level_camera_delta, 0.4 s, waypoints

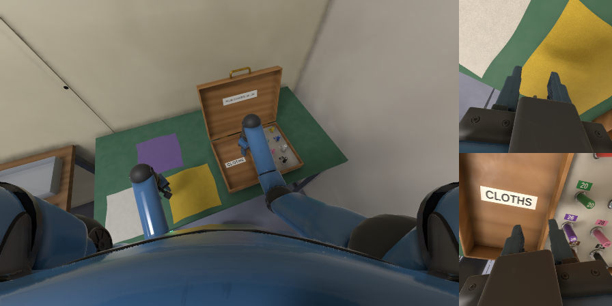R 92 757 447, 1 100 0, 74 0 68, 39. L -309 770 226, 0 100 0, 71 0 71, 42. Base. Head 0 60. Camera 874, 0 87 50, 100 0 0

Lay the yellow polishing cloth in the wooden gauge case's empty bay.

R439501454500460501503 L509507503500467500500 B500500500
